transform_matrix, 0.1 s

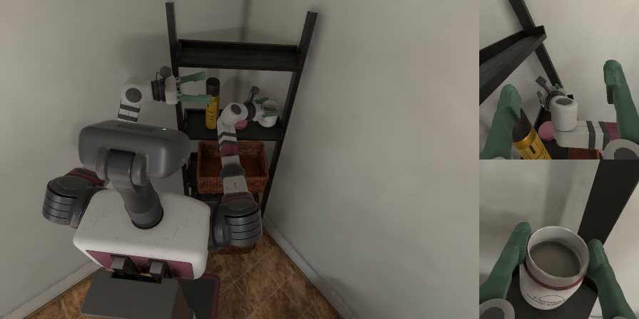R 677 -297 1217, 62 -73 -29, -76 -65 0, 66. L 490 -53 1431, 33 -94 -3, -94 -33 3, 100. Camera -183 -171 2012, 58 -2 -81, 9 -99 10
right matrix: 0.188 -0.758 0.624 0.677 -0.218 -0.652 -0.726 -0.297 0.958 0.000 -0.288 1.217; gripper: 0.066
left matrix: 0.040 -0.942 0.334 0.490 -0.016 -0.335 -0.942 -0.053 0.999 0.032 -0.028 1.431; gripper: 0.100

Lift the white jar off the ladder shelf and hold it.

right matrix: 0.194 -0.717 0.670 0.670 -0.201 -0.697 -0.688 -0.293 0.960 -0.001 -0.280 1.236; gripper: 0.055
left matrix: 0.038 -0.942 0.334 0.488 -0.015 -0.335 -0.942 -0.052 0.999 0.031 -0.027 1.432
